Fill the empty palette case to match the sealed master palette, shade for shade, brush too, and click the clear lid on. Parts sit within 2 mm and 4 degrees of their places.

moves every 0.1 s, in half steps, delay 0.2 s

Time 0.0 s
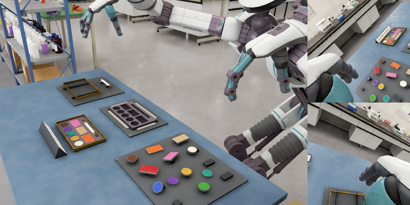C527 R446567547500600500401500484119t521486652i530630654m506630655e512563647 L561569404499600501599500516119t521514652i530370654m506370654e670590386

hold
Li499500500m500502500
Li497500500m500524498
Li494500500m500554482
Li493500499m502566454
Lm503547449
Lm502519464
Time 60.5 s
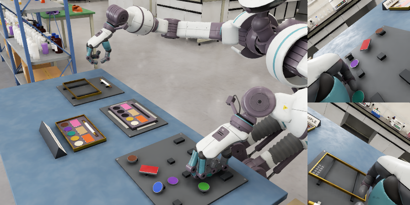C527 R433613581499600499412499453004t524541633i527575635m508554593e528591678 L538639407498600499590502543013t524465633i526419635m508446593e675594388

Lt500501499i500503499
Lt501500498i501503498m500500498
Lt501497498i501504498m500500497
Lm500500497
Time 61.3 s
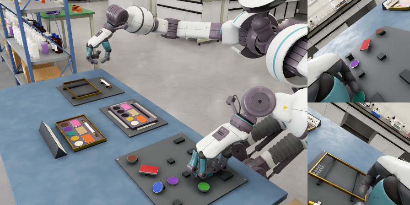C527 R433613581499600499412499453004t524541633i527575635m508554593e528591678 L538639407498600499590502543011t524465633i526421635m508445588e675594388

L500492500t500493497i501507497
L500482500
L500470500t501491497i502508497m500500498
L489468514
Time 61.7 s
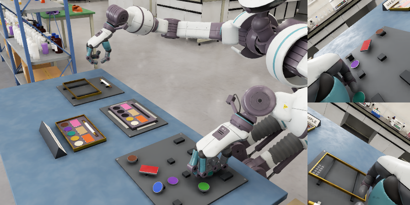C527 R433613581499600499412499453004t524541633i527575635m508554593e528591678 L538637406498600499590502543011t524465633i526422636m508445586e675594388

L468472538t501490497i501509496m500500498
L450478562
L435482579t501490496i501511495m500500498
L427484591
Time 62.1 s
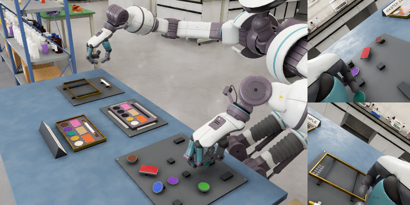C527 R433613581499600499412499453004t524541633i527575635m508554593e528591678 L531631415498600500590502543010t524464634i526422636m508445584e666589386

L426488593t501488495i502512495
L428492594
L426494593t501487495i502513494m500499498e373438505
L425496595e369446514
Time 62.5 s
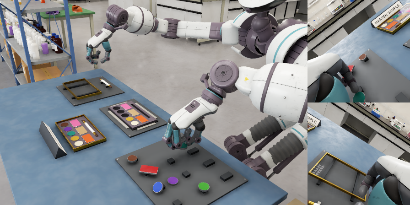C527 R433613581499600499412499453004t524541633i527575635m508554593e528591678 L518629432499600499590501543010t524464634i526422636m508445582e642575383

L426500593t502486494i503514493
L426500593
L428504594t502485493m500500499
L428506594e376464544
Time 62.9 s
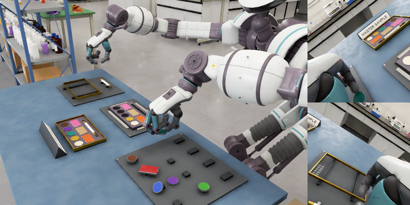C527 R433613581499600499412499453004t524541633i527575635m508554593e528591678 L503628451499600499590501543011t524464634i527422636m508444580e615563387

L428508594e381474549
L427512591e384478555
L427514591e387478563
L430516588e396488563
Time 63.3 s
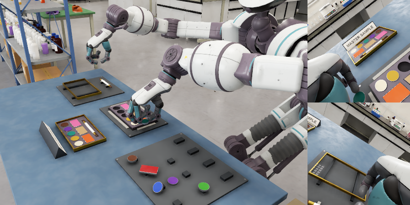C527 R433613581499600499412499453004t524541633i527575635m508554593e528591678 L486631472499600499590501543011t525464634i527422636m508444580e590556397

L438518581
L450520567
L460516550
L476512531
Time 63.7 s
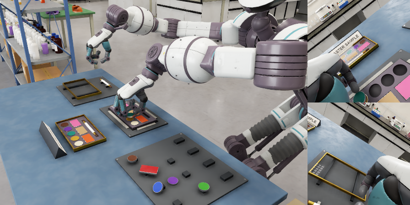C527 R433613581499600499412499453004t524541633i527575635m508554593e528591678 L475634486500600499590501543011t525464634i527422636m508444580e570554410

L489504513
hold
hold
hold
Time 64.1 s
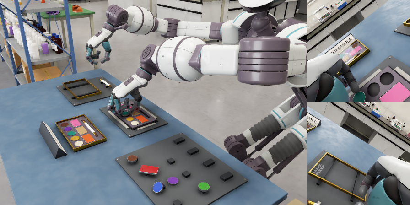C527 R433613581499600499412499453004t524541633i527575635m508554593e528591678 L471635490499600499590501543011t525464634i527422636m508444580e566554414

L501502498
L499502497
hold
hold
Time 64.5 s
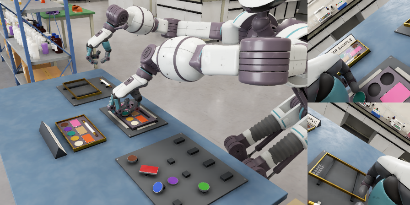C527 R433613581499600499412499453004t524541633i527575635m508554593e528591678 L471636490499600499590502543011t525464634i527422636m508444580e566554413

hold
L500504500
L500510500
hold
hold
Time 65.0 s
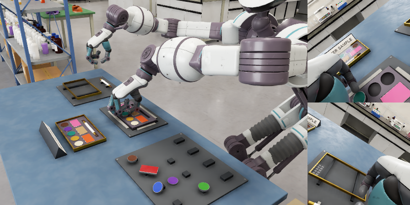C527 R433613581499600499412499453004t524541633i527575635m508554593e528591678 L471637490499600499590502543011t525464634i527422636m508444580e566555413

hold
L501498498
hold
L500496500
hold
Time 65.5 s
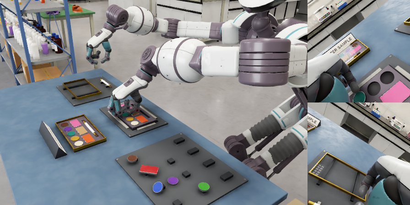C527 R433613581499600499412499453004t524541633i527575635m508554593e528591678 L472637490499600499590502543011t525464634i527422636m508444580e566555413

hold
hold
L500498500
hold
L502496501501500503500
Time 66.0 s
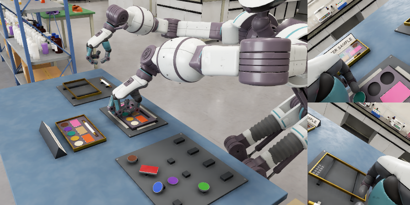C527 R433613581499600499412499453004t524541633i527575635m508554593e528591678 L471636490499600499590502543011t525464634i527422636m508444580e566554413

L503498499504500506500
hold
hold
L499500502
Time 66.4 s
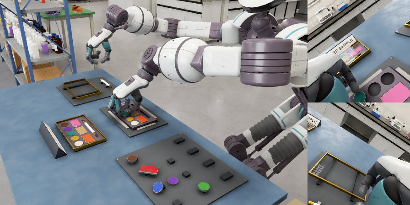C527 R433613581499600499412499453004t524541633i527575635m508554593e528591678 L472636490496600500590503543011t525464634i527422636m508444580e568555412

hold
hold
hold
hold
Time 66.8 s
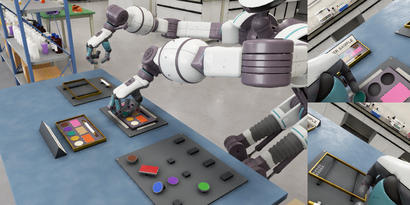C527 R433613581499600499412499453004t524541633i527575635m508554593e528591678 L472636490496600501590503543011t525464634i527422636m508444580e568555412

L497502501
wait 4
L501502498
L501506498
L500508500
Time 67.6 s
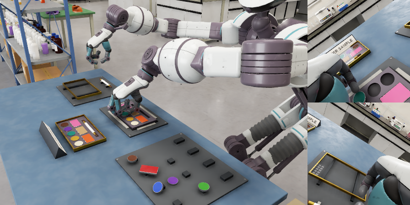C527 R433613581499600499412499453004t524541633i527575635m508554593e528591678 L471636490496600501590503543011t525464634i527422636m508444580e567555412

hold
hold
hold
hold
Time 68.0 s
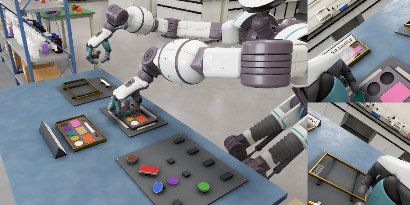C527 R433613581499600499412499453004t524541633i527575635m508554593e528591678 L471637490496600501590503543011t525464634i527422636m508444580e567555412

Lt501493497i501508496
Lt500501500i500501500
Li500499500
Lt500501500
Lt500502500i500498500
Li500498500
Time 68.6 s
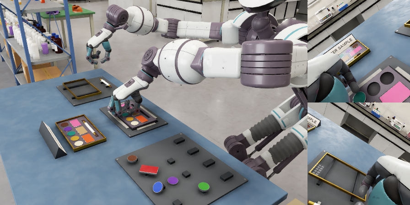C527 R433613581499600499412499453004t524541633i527575635m508554593e528591678 L471637490496600501590503543012t525465633i527421636m508444580e567555412

Lt500505501i500496500
Lt500505501
Lt500505501
hold
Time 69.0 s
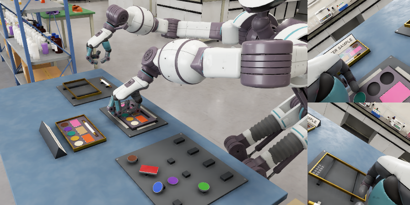C527 R433613581499600499412499453004t524541633i527575635m508554593e528591678 L471637490496600501590503543017t525468633i527417636m508444580e567555412

hold
hold
L501490498t500502501i499499500e504500497
L503480495e511496492
L511474477500504500500t500499500i499498500m500501503e528498478
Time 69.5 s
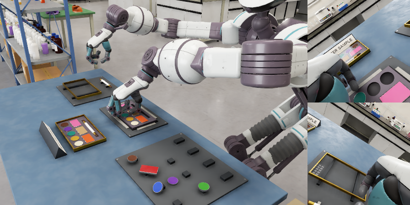C527 R433613581499600499412499453004t524541633i527575635m508554593e528591678 L471636490496600501590503543021t524472634i526416636m508444580e567555412

L520474454500508500500t500497499i500499499m500501507
L532474425500510500500t500496499i500500499m500502509
L541476407500512500500m500500508
L545480399500514500500m500500506e608518435
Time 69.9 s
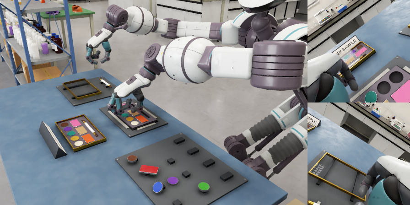C527 R433613581499600499412499453004t524541633i527575635m508554593e528591678 L475631481496600500592503539018t525469633i526415636m508446586e577555405

L546484398499514497500e610524438
L546488398499512497500e609528446
L543490399499512497500e604528455
L545496398499512497500m500500501
